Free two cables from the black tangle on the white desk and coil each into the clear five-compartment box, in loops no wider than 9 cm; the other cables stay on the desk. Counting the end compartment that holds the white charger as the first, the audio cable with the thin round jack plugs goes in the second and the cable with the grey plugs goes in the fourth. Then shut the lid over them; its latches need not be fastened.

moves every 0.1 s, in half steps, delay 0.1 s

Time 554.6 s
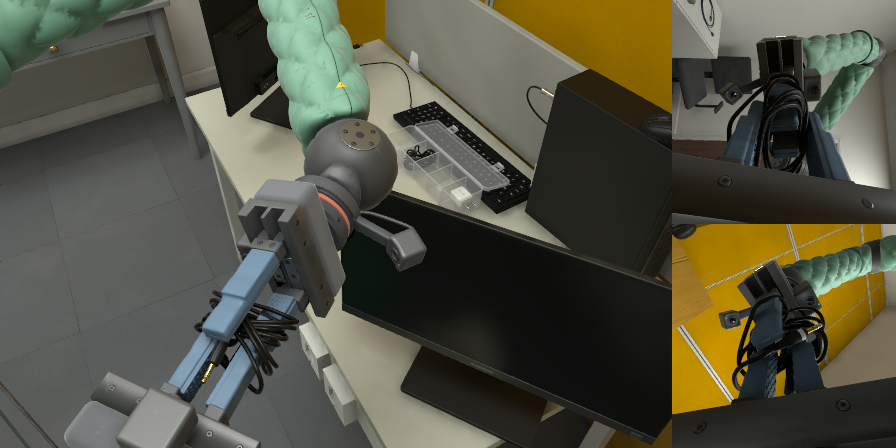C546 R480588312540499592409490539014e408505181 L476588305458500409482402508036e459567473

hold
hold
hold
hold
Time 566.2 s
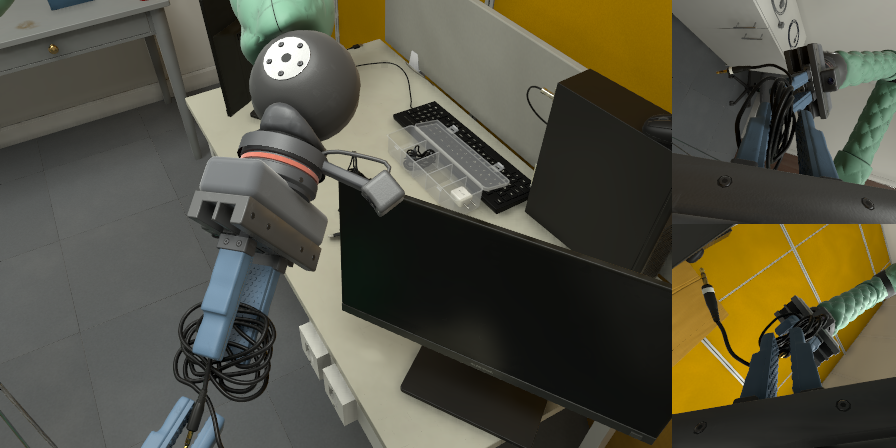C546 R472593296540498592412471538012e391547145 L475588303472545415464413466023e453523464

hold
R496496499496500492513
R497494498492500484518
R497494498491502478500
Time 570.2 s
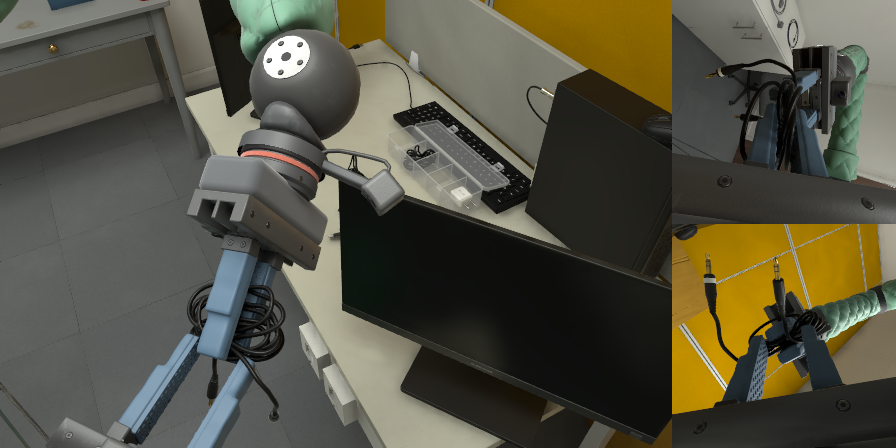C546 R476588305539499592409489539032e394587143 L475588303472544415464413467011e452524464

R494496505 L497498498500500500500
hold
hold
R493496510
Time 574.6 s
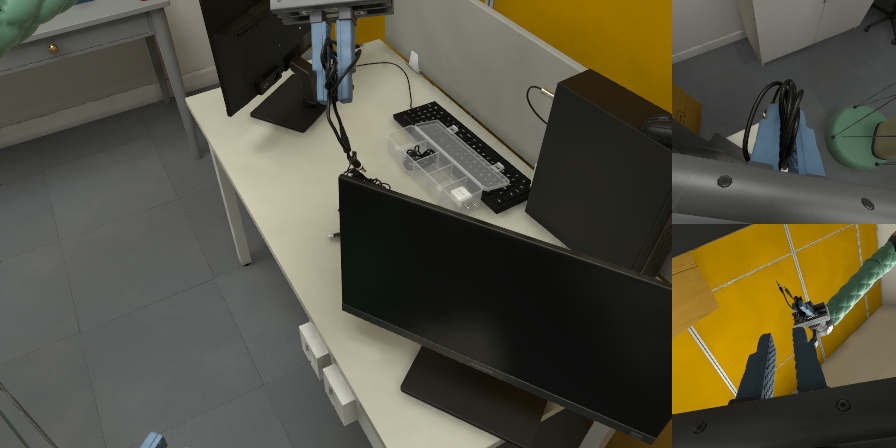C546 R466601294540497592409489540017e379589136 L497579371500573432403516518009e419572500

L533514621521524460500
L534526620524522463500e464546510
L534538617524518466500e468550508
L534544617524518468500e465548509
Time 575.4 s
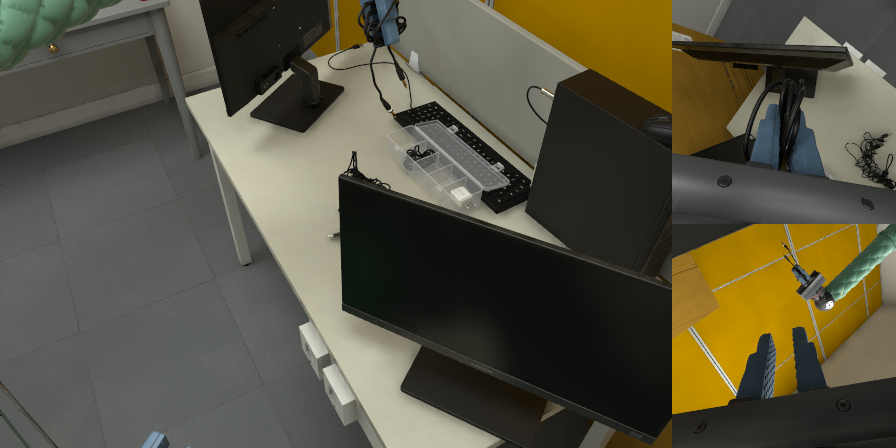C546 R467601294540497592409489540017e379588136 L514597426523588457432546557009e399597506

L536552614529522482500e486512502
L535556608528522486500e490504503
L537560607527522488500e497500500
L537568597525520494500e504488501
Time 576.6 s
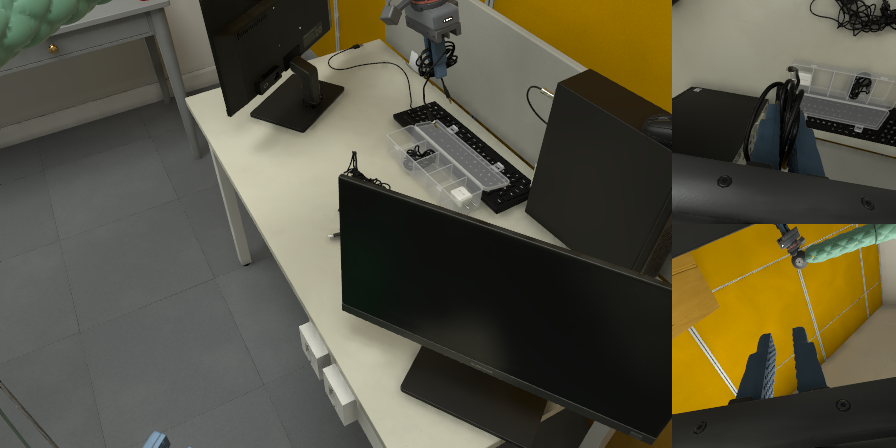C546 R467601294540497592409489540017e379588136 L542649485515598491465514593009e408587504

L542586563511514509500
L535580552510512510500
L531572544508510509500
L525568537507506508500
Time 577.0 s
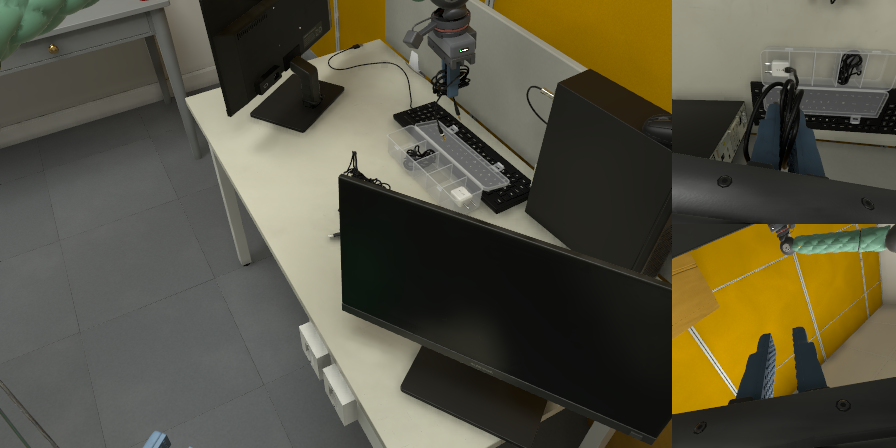C546 R467601294540497592409489540017e379588136 L550668498506600496473505596009e425576498

L518562529505504506500
L513560525505504506500
L511552521505504506500e583496448
L506530512e562496459
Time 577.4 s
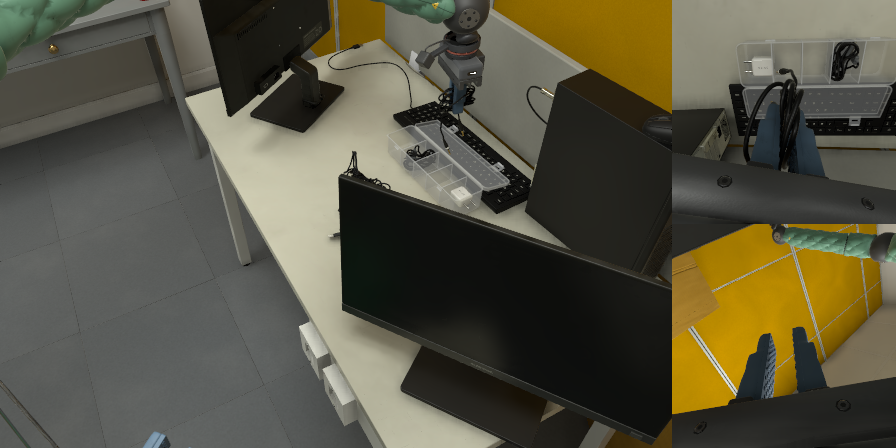C546 R467601294540497592409489540017e379588136 L554682504500600499476501597009e439574489

hold
L494494498
hold
L496494499
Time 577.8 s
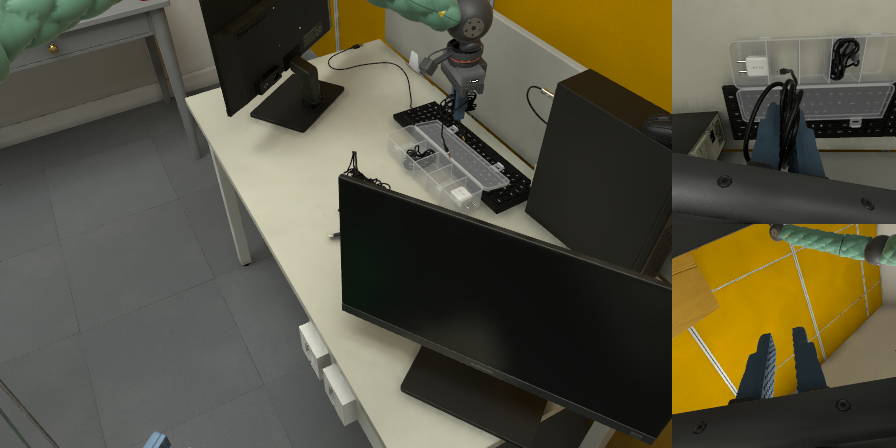C546 R467601294540497592409489540017e378588136 L555684504500600500476500597009e440573488

hold
hold
hold
hold
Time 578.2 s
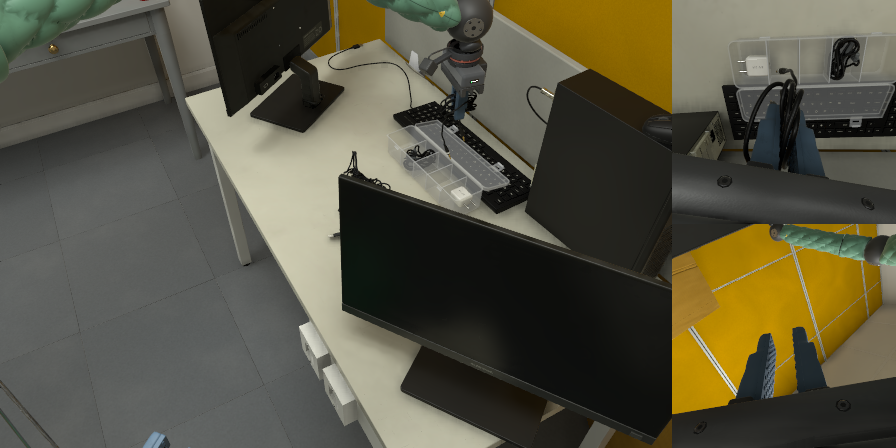C546 R467601294540497592409489540017e379588136 L555684504500600500476500597009e441573488

hold
L494518501500492500500e525520484
L493542502502486501500e530534480
L493554502502484501500e534536478
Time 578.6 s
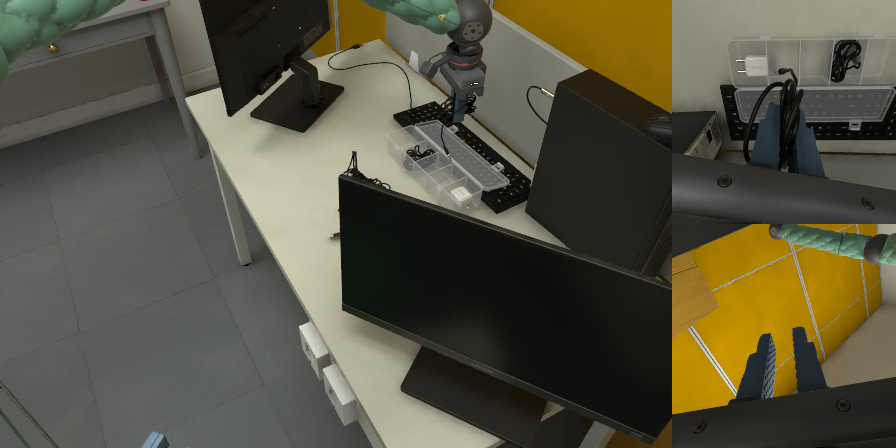C546 R467601294540497592409489540017e379588136 L555689505500600500471500596009e442577488

Re512494504 L497552500500484500500e534536476
L494548501500486500500e531536476
L494544501500490500500e528538476
L496538499501492498500e527536478
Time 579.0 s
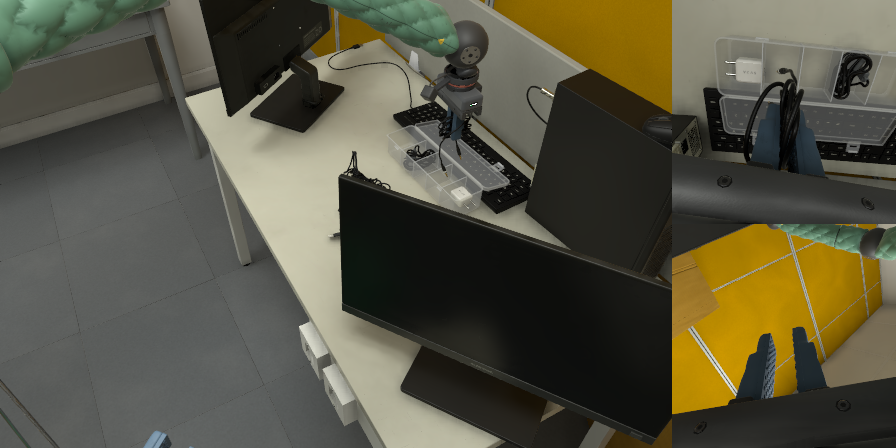C546 R467601294540497592409489540017e379589136 L555701506499600500462500592009e445583485

L496532499e526536480
L496528499e523534480
L494526498500498500500e521528479
L494520495
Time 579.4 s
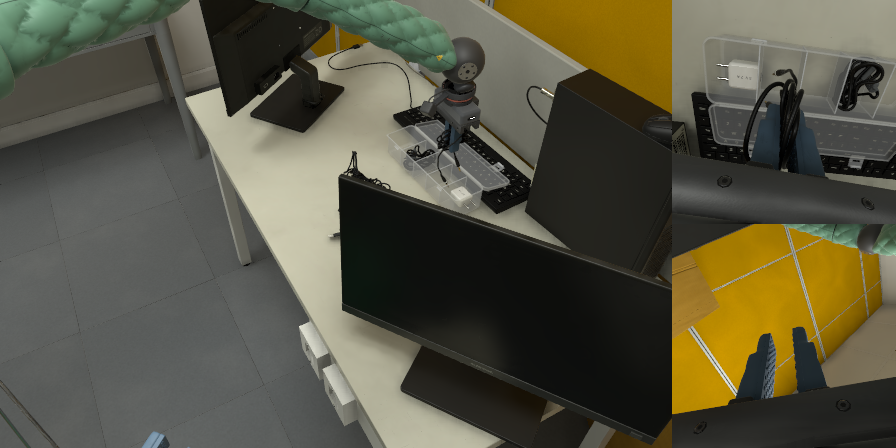C546 R467601294540497592409489540017e379589136 L554708506500600501460499592009e446587484

L491514495
L489510494
L486508495
L488508493
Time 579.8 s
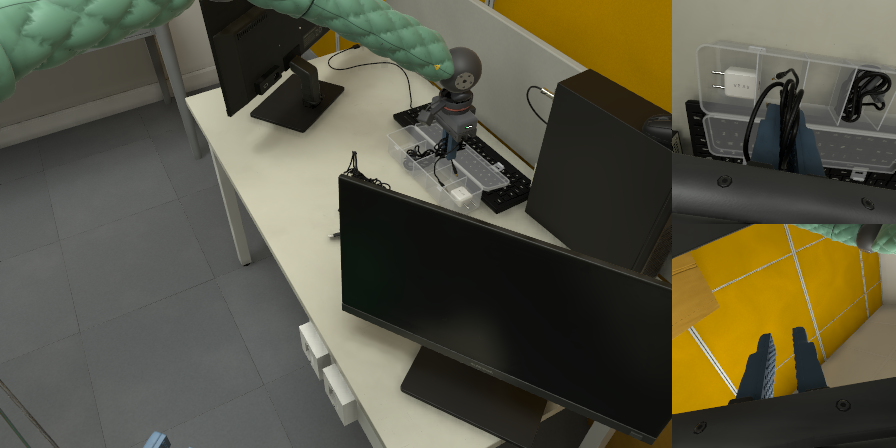C546 R467601294540497592409489540017e379589136 L553712505500600500459499591009e446589484

L489508494
L491508495
L492508497
L495510496
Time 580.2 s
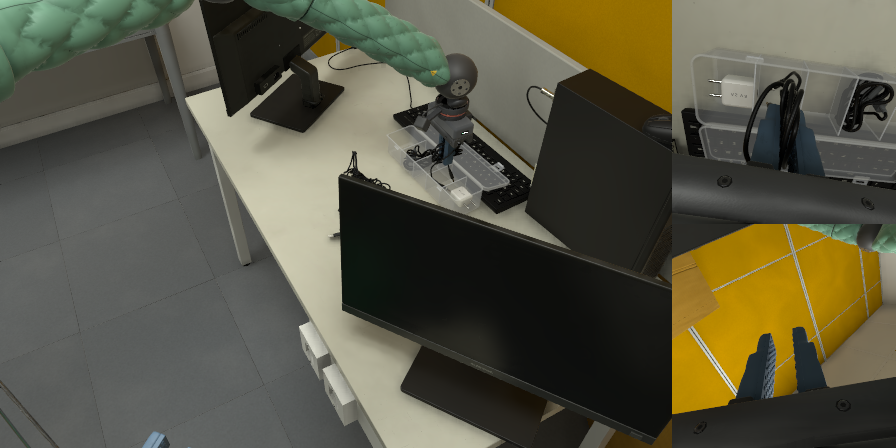C546 R467601294540497592409489540017e379589136 L551715504500600500459499591009e446590484

L497510498
L497506498
L497498498
hold
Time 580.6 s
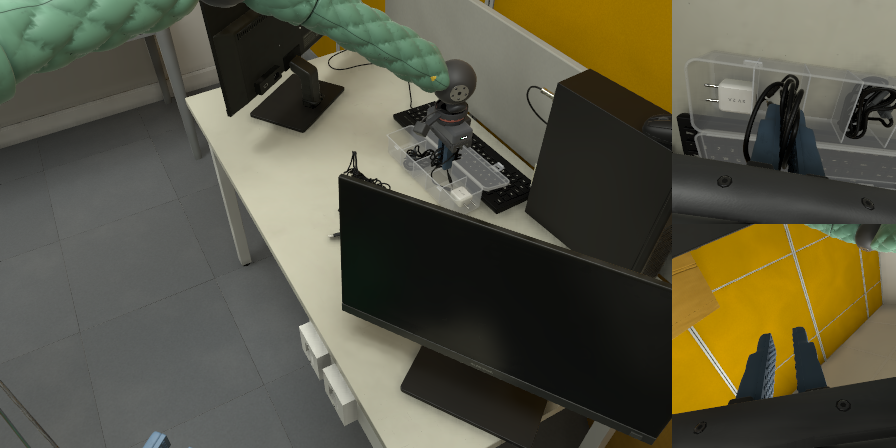C546 R467601294540497592409489540017e379589136 L551718504499600500459500591009e447591483

hold
hold
hold
hold
L498492499
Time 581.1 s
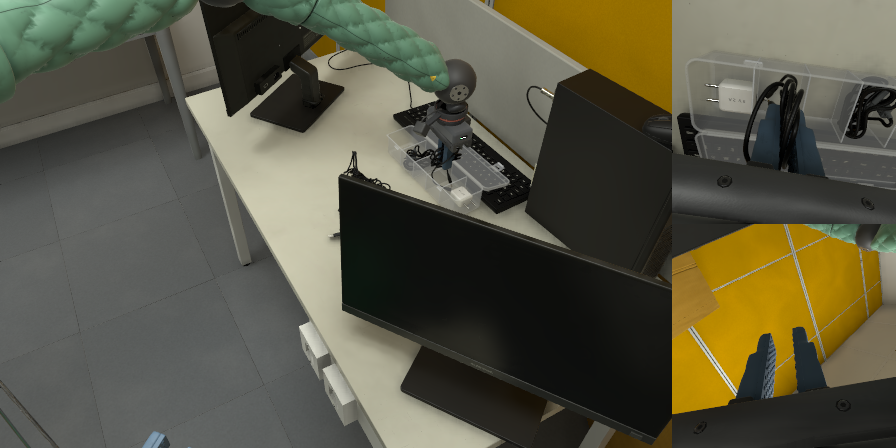C546 R467601294540497592409489540017e379589136 L551717504500600500459500591009e447591483

hold
hold
hold
hold
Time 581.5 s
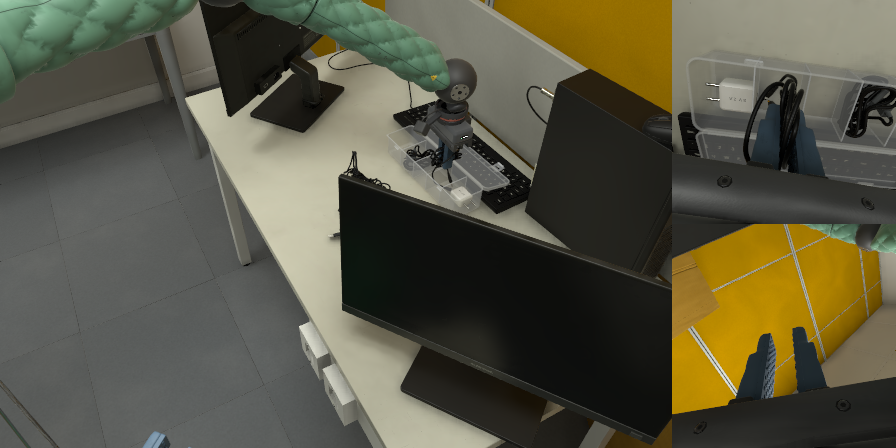C546 R467601294540497592409489540017e379589136 L551717504500600500459500591009e447591483

L497500498500502500500
L497506498500504500500
L498508496500504497500
L498508499500504497500
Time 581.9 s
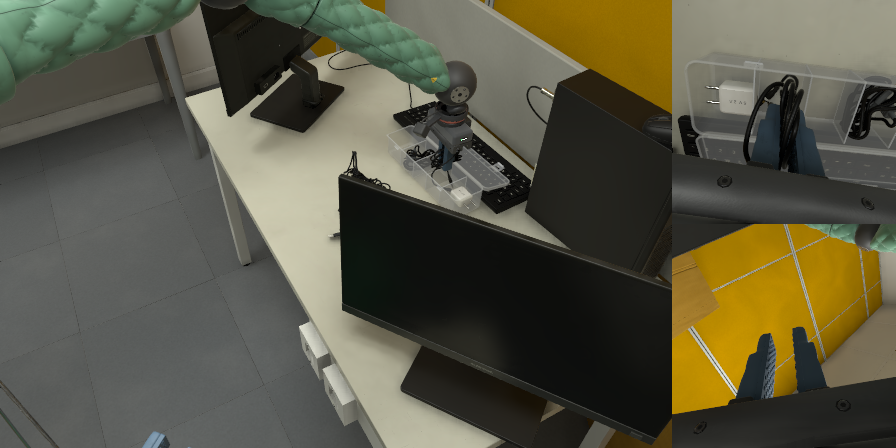C546 R467601294540497592409489540017e379589136 L552719503500600500461500592009e447592483

L496508499500504500500
L497508498500504500500
L500506497
L500506497500502500500
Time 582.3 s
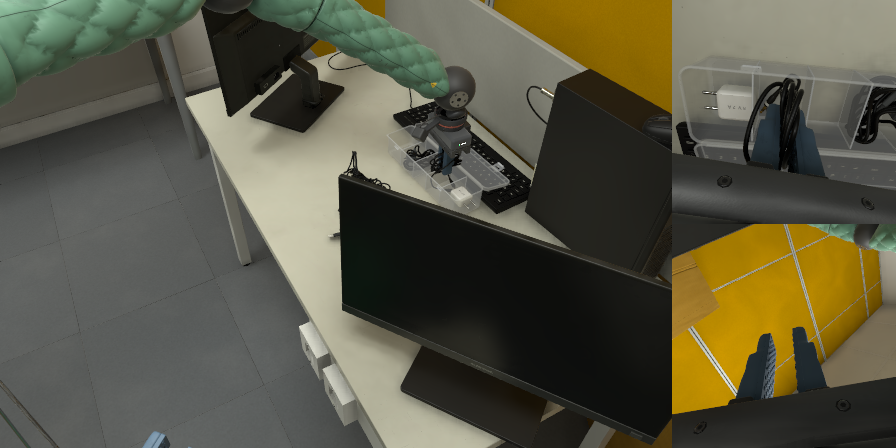C546 R467601294540497592409489540017e379589136 L552722503500600500464500593009e448594482

L501506498500504500500
L502506501501504498500
L503506500501504498500
L501506498500504500500
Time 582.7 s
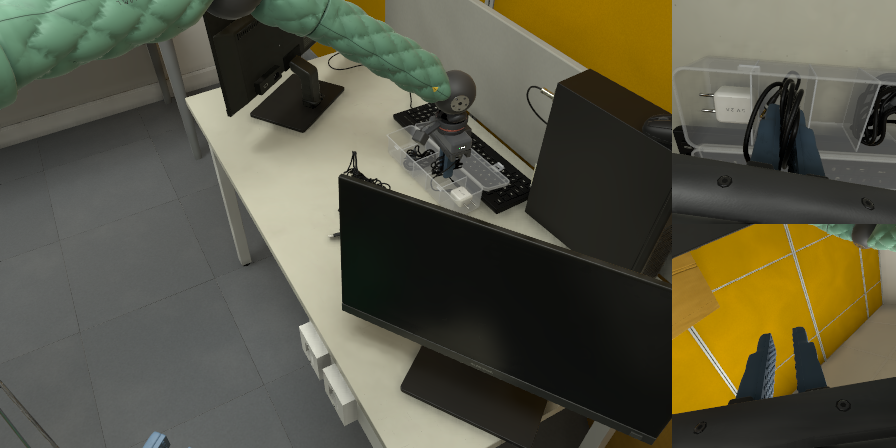C546 R467601294540497592409489540017e379589136 L553724504501600500466500594009e450595480

L500508500
L499508502
L498508499
L497508498
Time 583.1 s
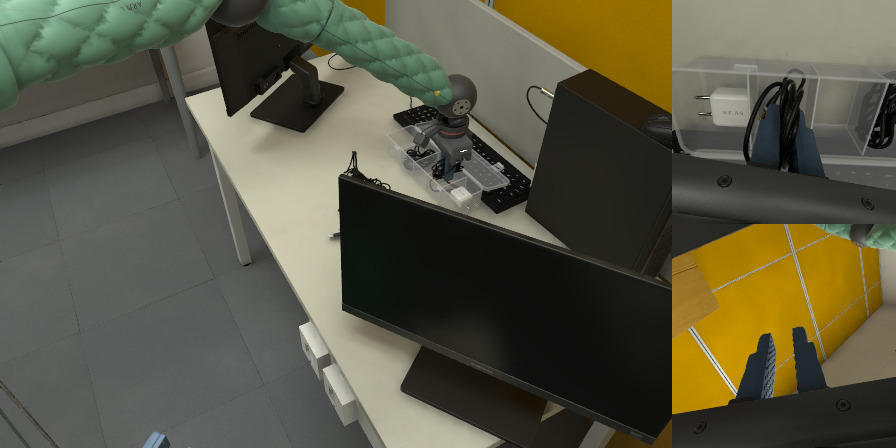C546 R467601294540497592409489540017e379589136 L553727504500600500467500595009e452598478

L497508498
L497508498
L498504499
hold
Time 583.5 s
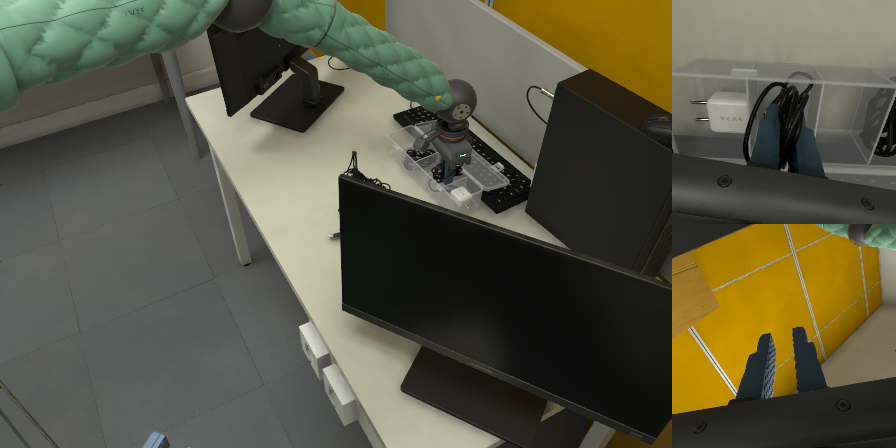C546 R467601294540497592409489540017e379589136 L553729504500600500467500595009e453599477

hold
hold
L496498499
L496502499
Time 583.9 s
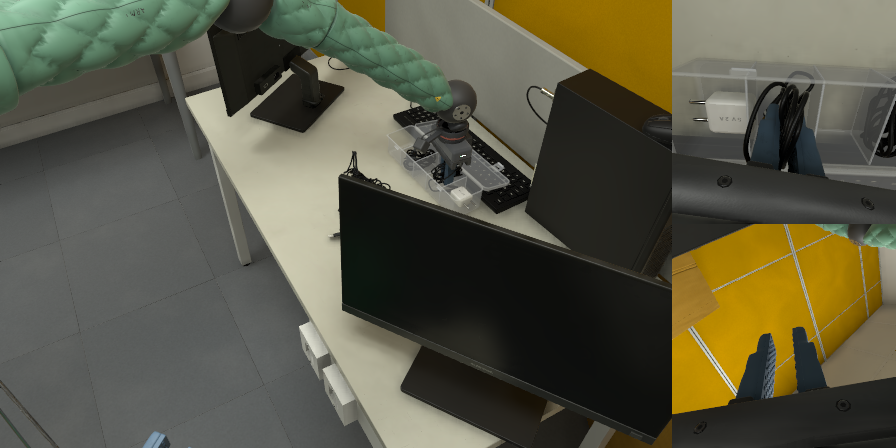C546 R467601294540497592409489540017e379589136 L553729504500600500467500595009e453600477

L497504498
L497504498
L498506499500502500500
L498506499
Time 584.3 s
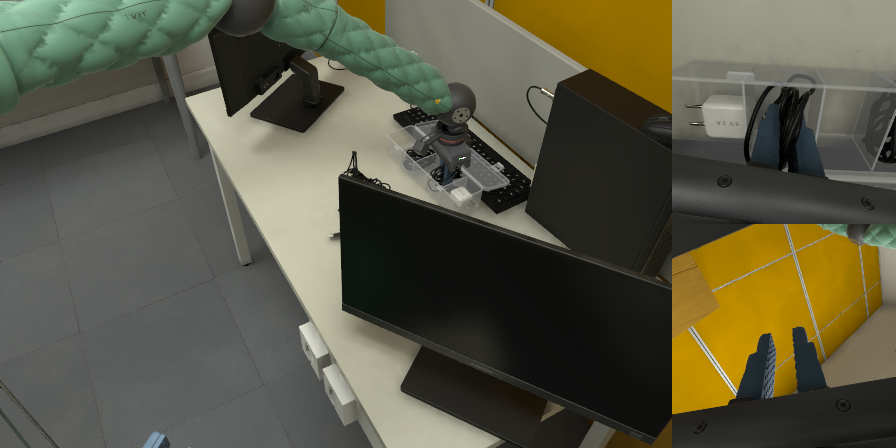C546 R467601294540497592409489540017e379589136 L553732504500600500468500595009e453601476

L498504499
L497504498
L497506498
L497496498
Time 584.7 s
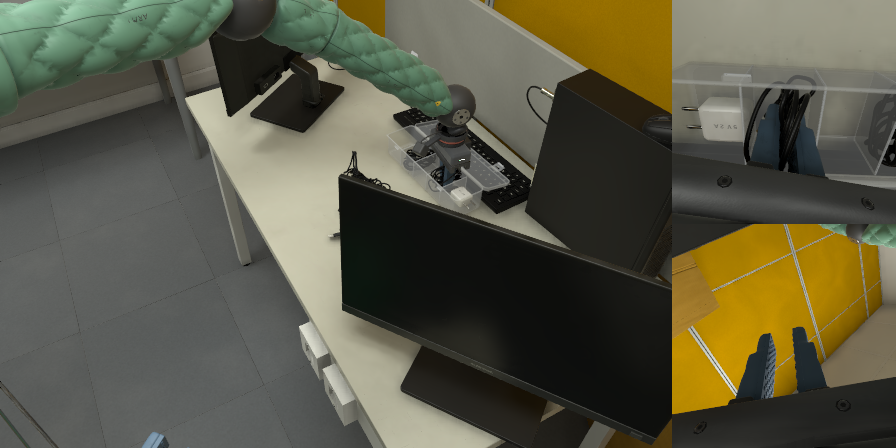C546 R467601293540497592409489540017e379589136 L553732504500600499468501595009e454602475

hold
L497496500
hold
hold
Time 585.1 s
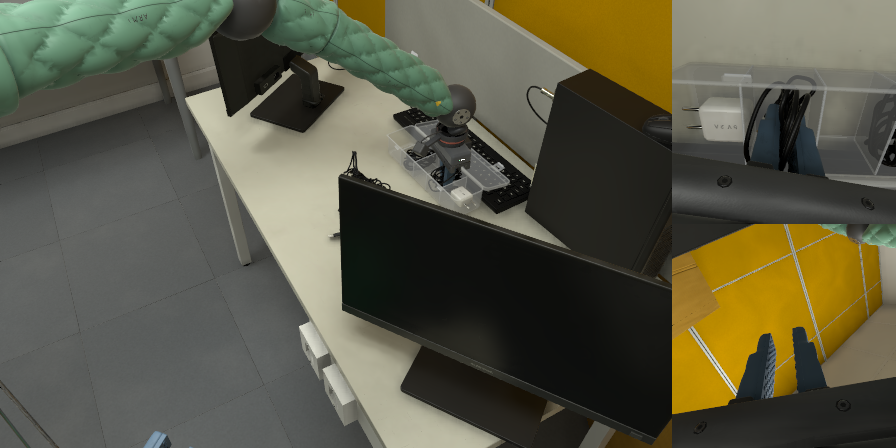C546 R467601294540497592409489540017e379589136 L553732504500600499468501595009e454602476

hold
L497496498503498500497
L497496498503496500504
hold
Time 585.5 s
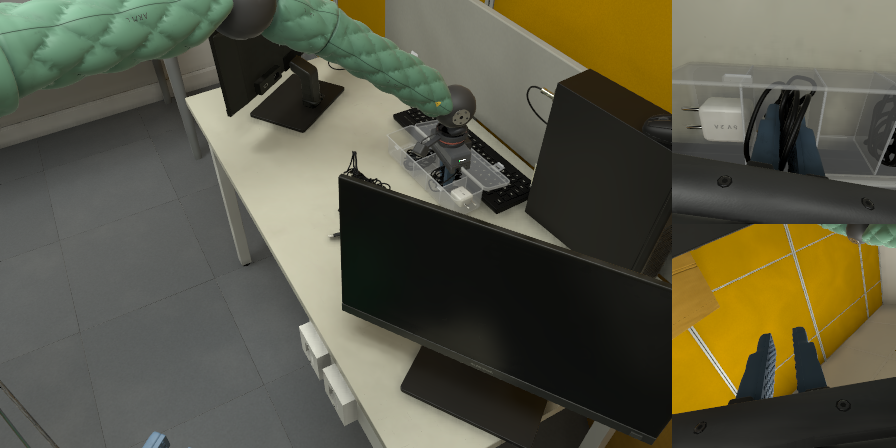C546 R467601294540497592409489540017e379589136 L553732504500600500467500595008e454602476

L500496497500496500504
L500494497
L498492496500496500500
L497490498500496500500
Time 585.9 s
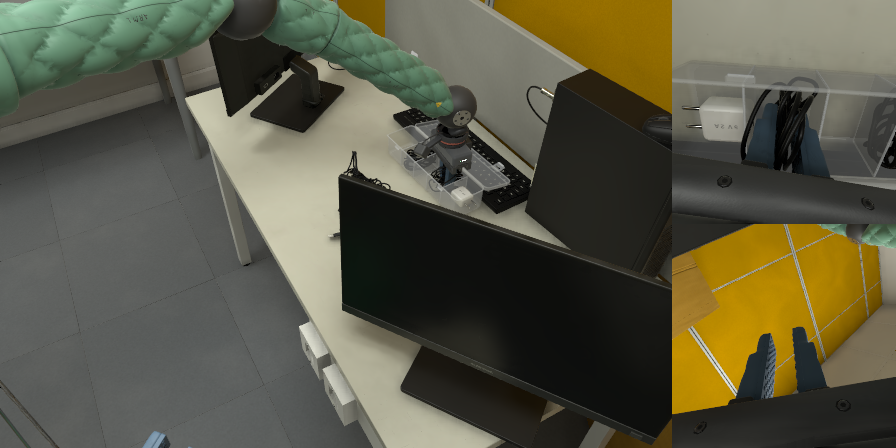C546 R467601294540497592409489540017e379589136 L553732504500600500465500594014e454602476

L497488498500496500500
L497486498500496500500
L497486498501494498504
L498486499
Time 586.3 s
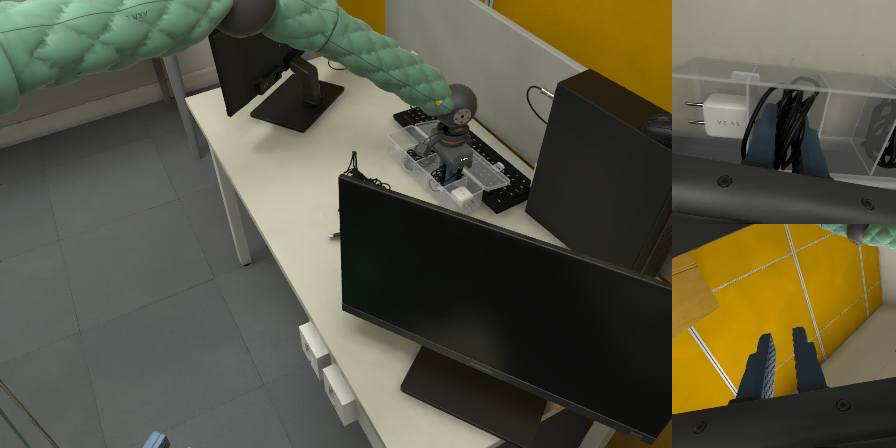C546 R467601294540497592409489540017e379589136 L553731503500600500462500593014e454601476

L497488500500498500508
L496492499
L496492499502500501503
hold
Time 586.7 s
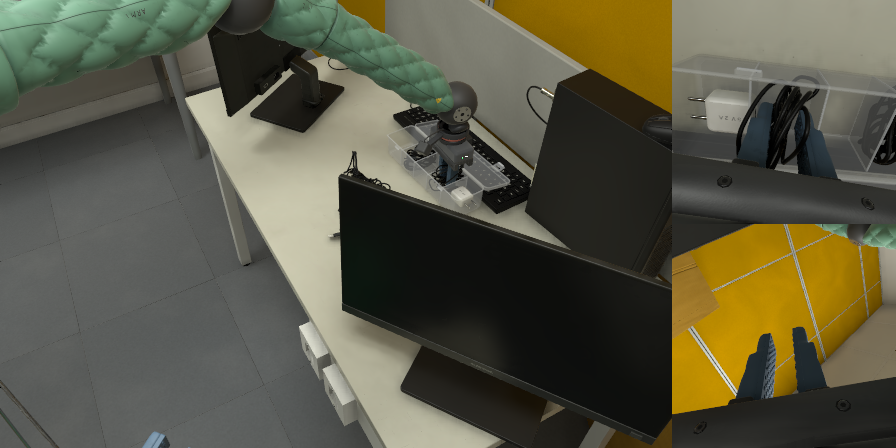C546 R467601294540497592409489540017e379589136 L553730503500600500461500592025e453600477

L497492498500500500500
hold
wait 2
L497490500
L497484500500498500500
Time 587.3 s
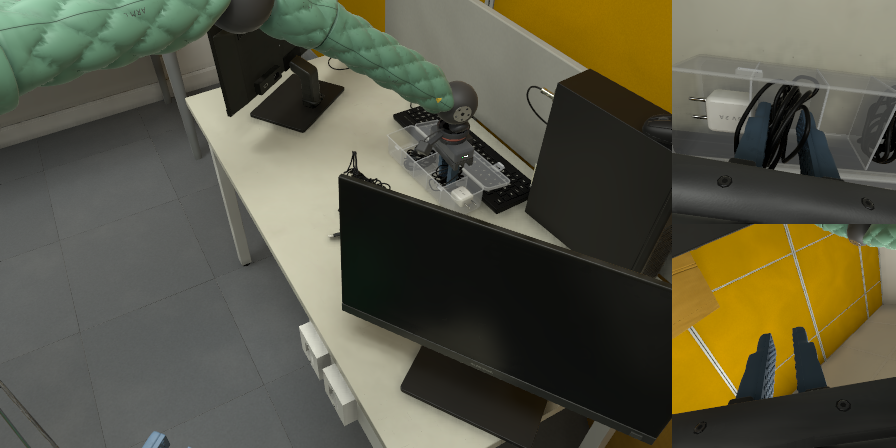C546 R467601294540497592409489540017e379589136 L553729503500600501461499592025e453599477

L496482499
L496482499500498500500
L497482500
L497482500500498500500
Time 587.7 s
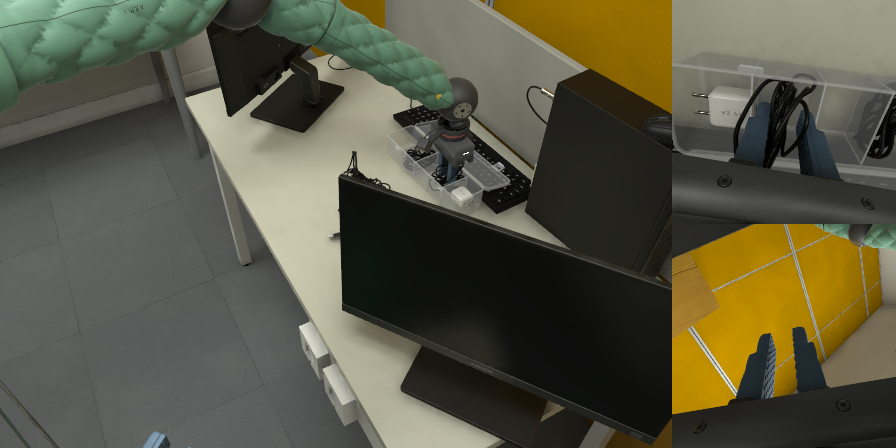C546 R467601294540497592409489540017e379589136 L553727504500600500459500591025e452598478

L496482499498498499500
L496482499498498499500
hold
L498490499500500500497
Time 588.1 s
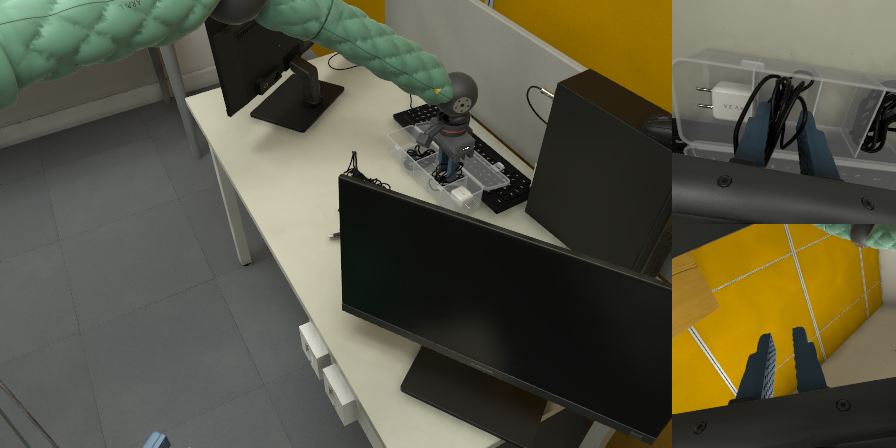C546 R467601294540497592409489540017e379589136 L553724504500600500458500591025e451596479

hold
hold
hold
hold
L497496498501500498497
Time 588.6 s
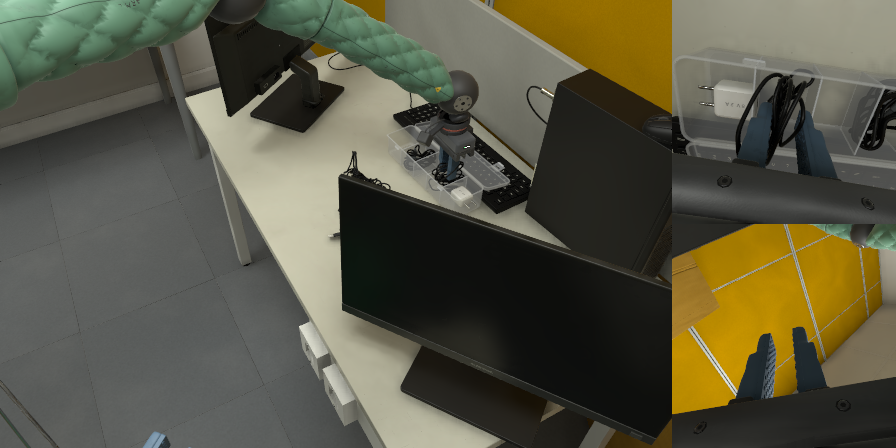C546 R467601294540497592409489540017e379589136 L553724504500600499458500591022e451596479

hold
L497494498502498501497
hold
L497496498500500500497
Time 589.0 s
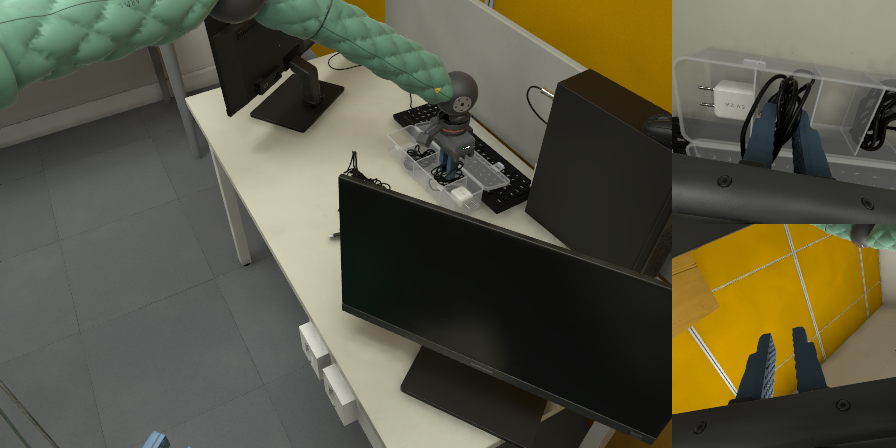C546 R467601294540497592409489540017e379589136 L553724504500600500458500591016e451596479

hold
L496496499500500500497
hold
L498494499501500498497
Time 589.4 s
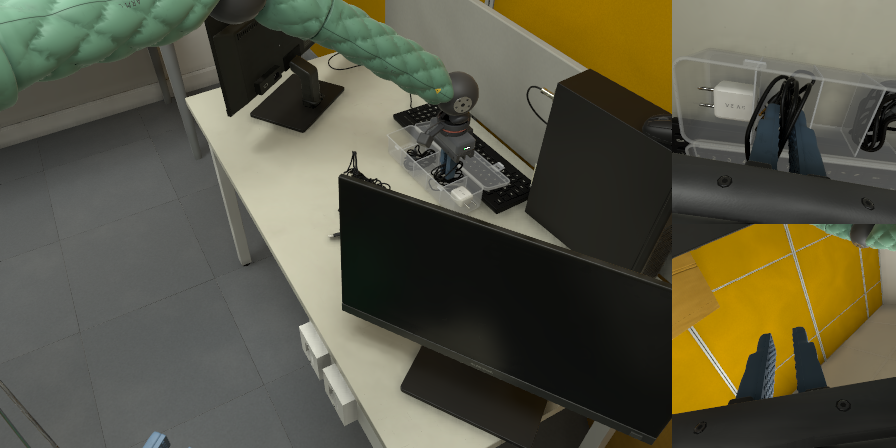C546 R467601294540497592409489540017e379589136 L553724504500600500458500591010e451596479

hold
L497496498500500500497
hold
hold
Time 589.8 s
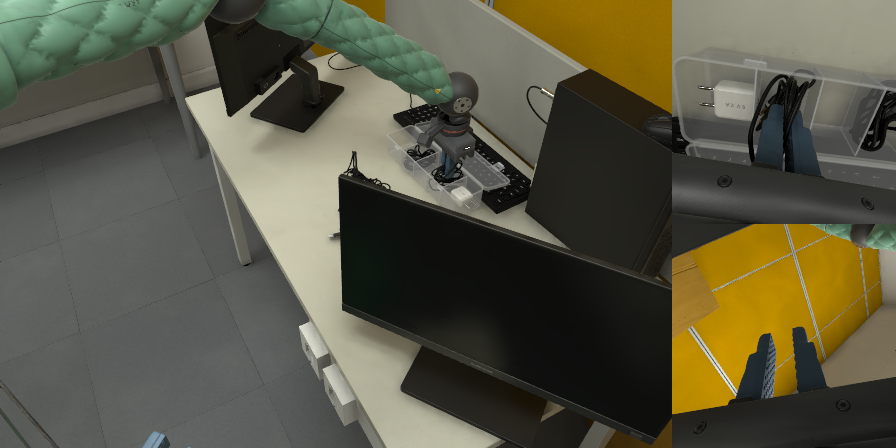C546 R467601294540497592409489540017e379589136 L553725504500600500458500591005e451597479

hold
hold
L496500499500498500507
L496506499
L498508499
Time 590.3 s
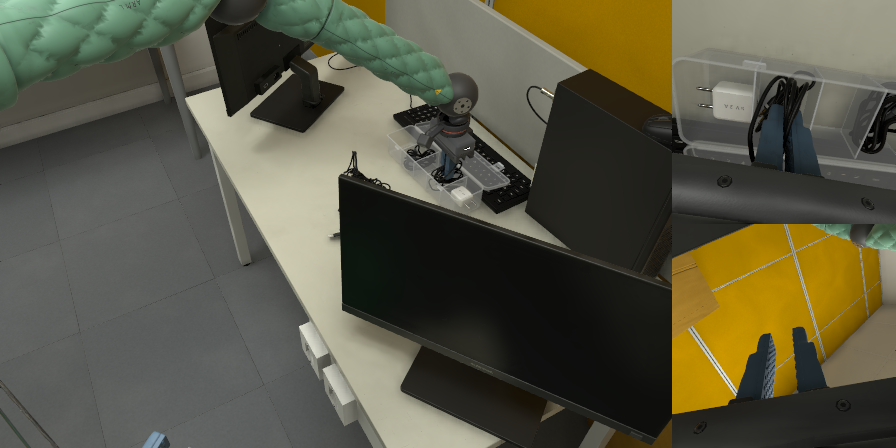C546 R467601294540497592409489540017e379589136 L553726504500600500457500590005e451597479

L498506499
L497506498501498498500
L497506498
L496504499500498500500
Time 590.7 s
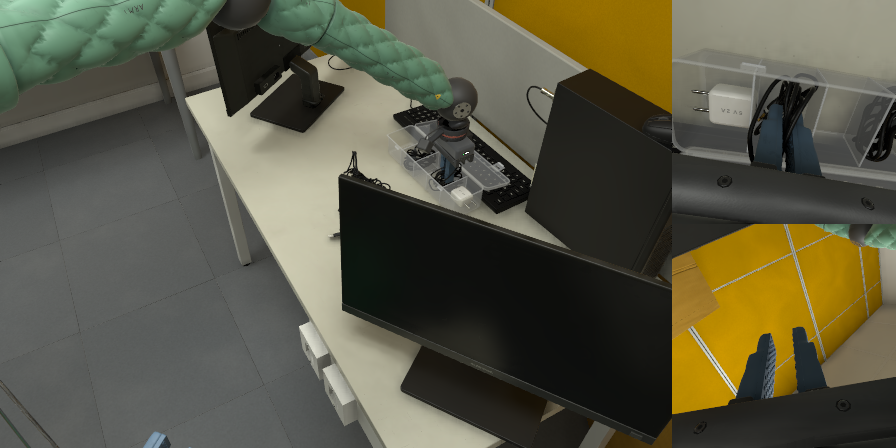C546 R467601294540497592409489540017e379589136 L553728504500600500456500590005e452598478

L496506499
L497506498500498500500
L497508498
L497508498500498500500
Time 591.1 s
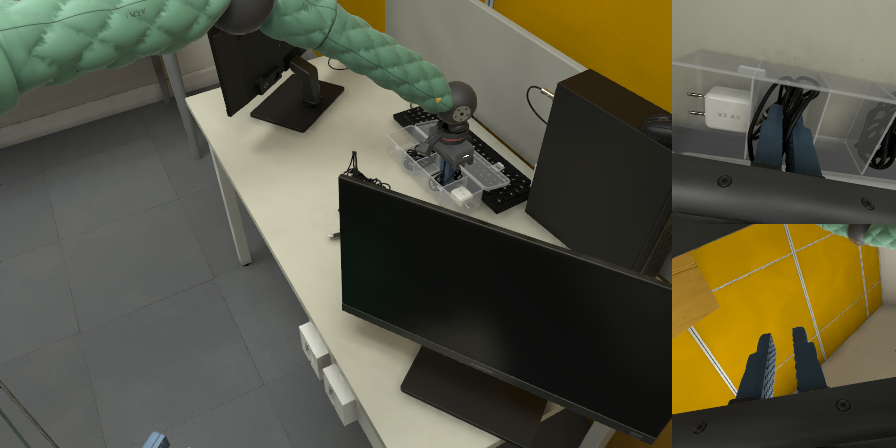C546 R467601294540497592409489540017e379589136 L553730504500600500455500589005e453600477

L496504499
L497500498
hold
hold
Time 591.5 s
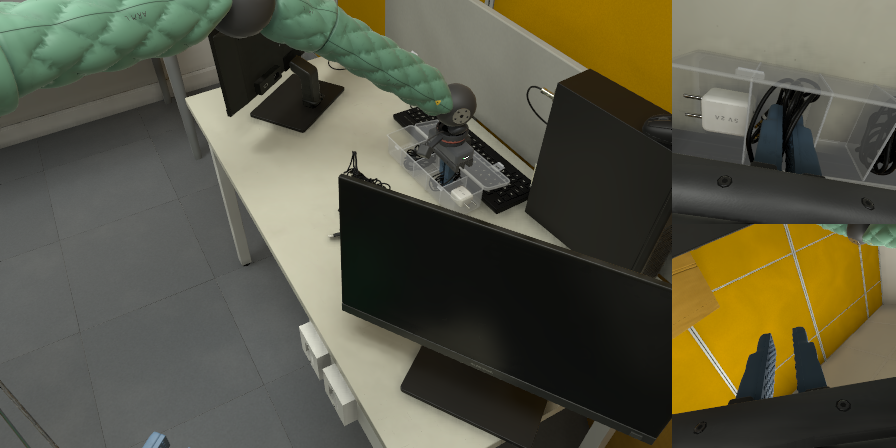C546 R467601294540497592409489540017e379589136 L553731504500600500455500589005e453601476

hold
L497496498
hold
hold
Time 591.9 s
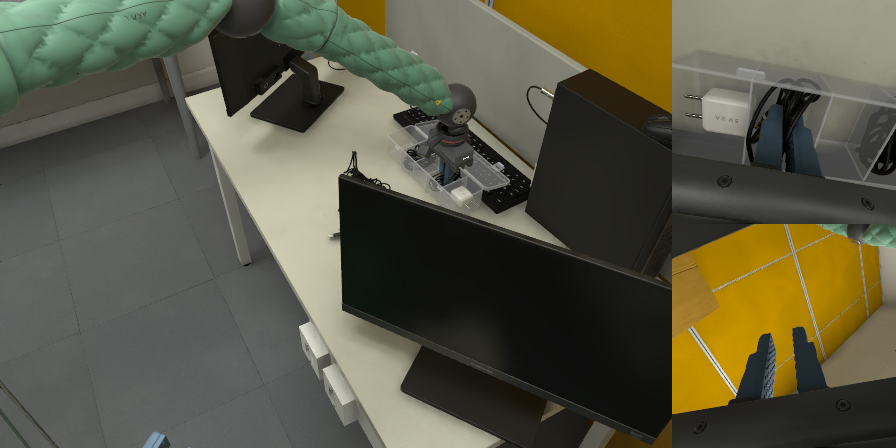C546 R467601294540497592409489540017e379589136 L553731503500600500455500589005e453601476

hold
L497496498500500500508
hold
L497498500500500500510
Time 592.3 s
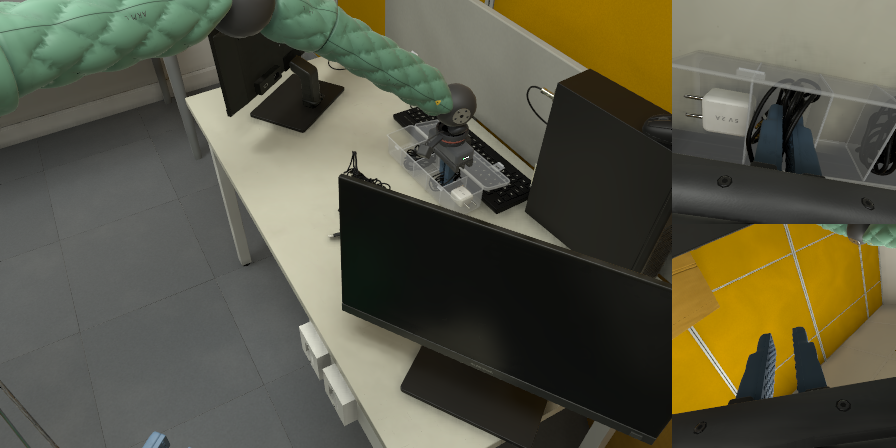C546 R467601294540497592409489540017e379589136 L553731503500600500455500589005e453601476

L497498500500500500504
hold
L497496498
L497496498501500498497
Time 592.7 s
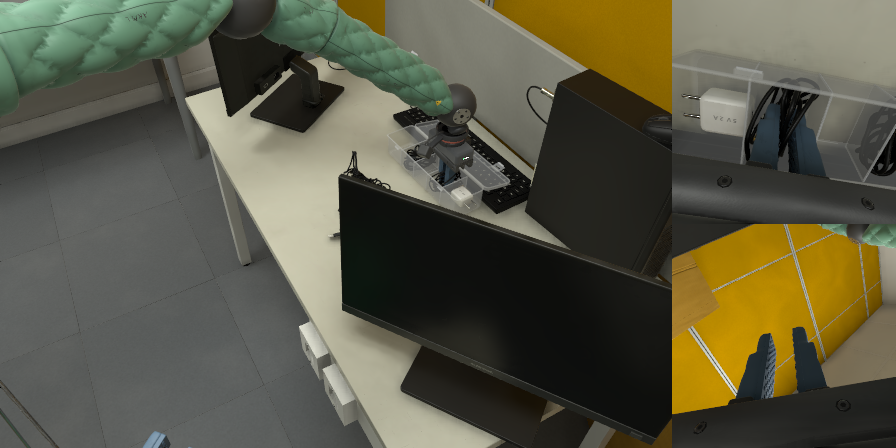C546 R467601294540497592409489540017e379589136 L553732504500600500455500589010e453601476

hold
L498494499500500500506
hold
hold
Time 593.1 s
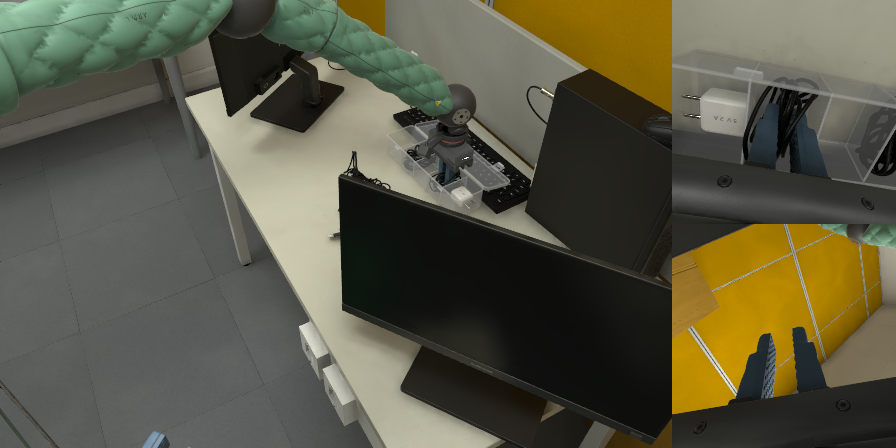C546 R467601294540497592409489540017e379589136 L553732504500600500455500589013e453601476

hold
L496494499500500500503
hold
L496492499501500498503
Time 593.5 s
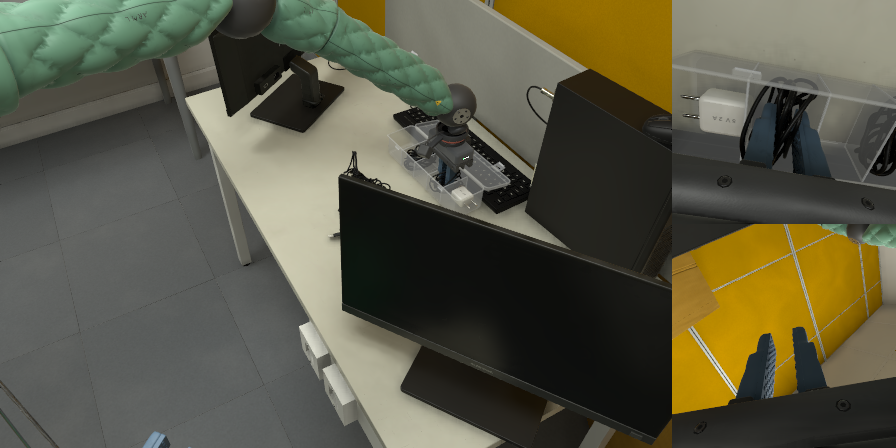C546 R467601294540497592409489540017e379589136 L553732504500600500455500589015e453601476

L494488498
L494486498
L494484498
L494484498
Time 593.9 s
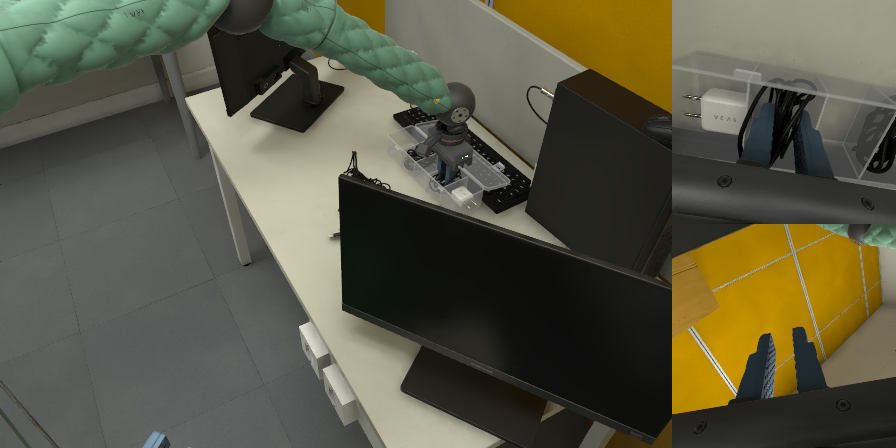C546 R467601294540497592409489540017e379589136 L553730504501600500455500589018e452600477

L494482498
L492480497500500500503
L492480497
L492480497
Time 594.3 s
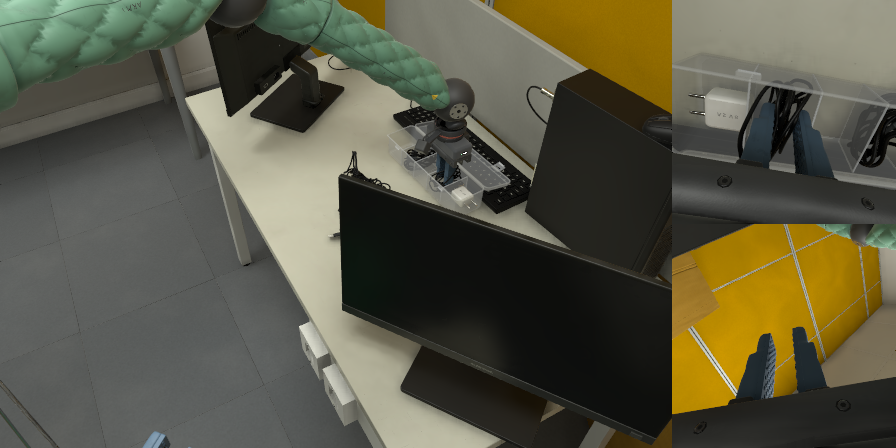C546 R467601294540497592409489540017e379589136 L552728503500600500455500589021e451598479

L492480497
L492480497
L495484496
hold
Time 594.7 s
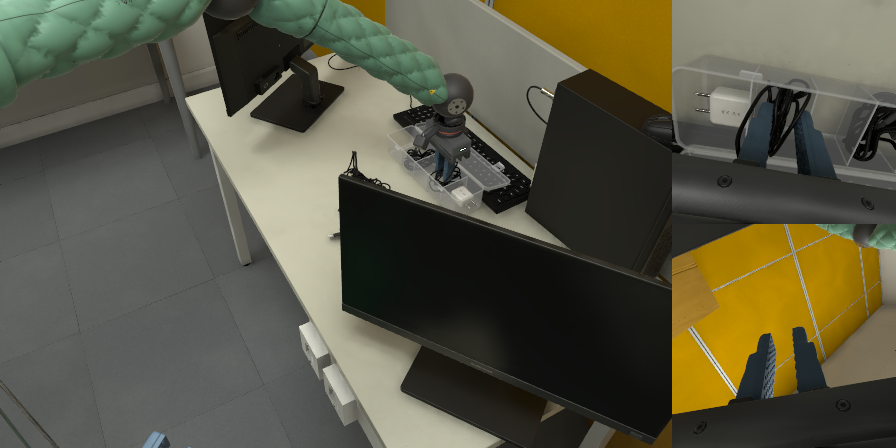C546 R467601294540497592409489540017e379589136 L551724503501600500455500589021e449596481

hold
hold
hold
hold
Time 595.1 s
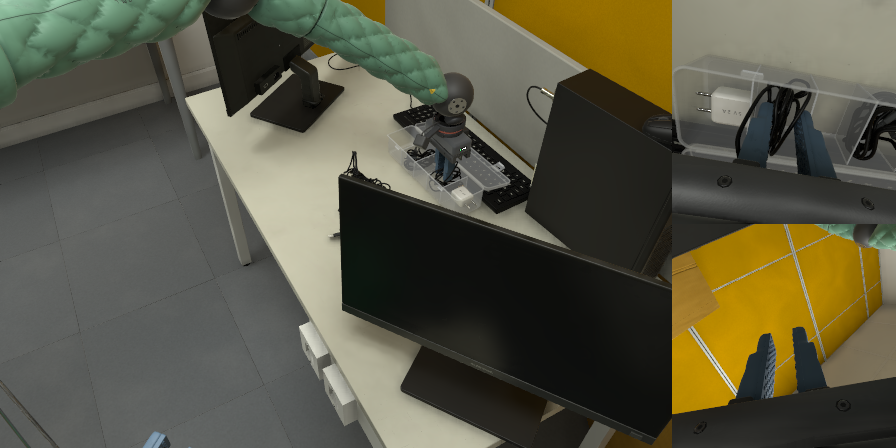C546 R467601294540497592409489540017e379589136 L551724503500600500455500589021e449595481

hold
L496490499495500509500
L496486499492500517500
L497486498490500520500
